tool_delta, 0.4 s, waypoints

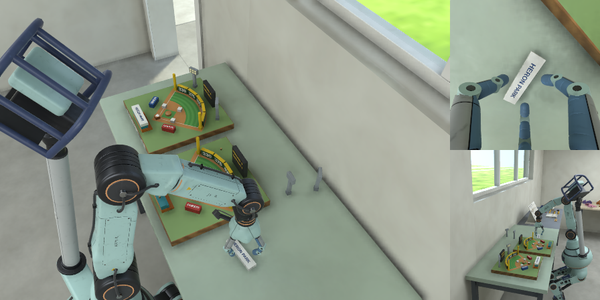R 45 1113 619, -2 100 -1, 82 3 57, 63, tips 0 -39 147, 34 20 147, -35 19 146. Base. Camera 1154, -1 74 68, 100 1 0

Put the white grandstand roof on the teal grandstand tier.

R499501509500500500501t500500500i500500500m500500500 B500500500
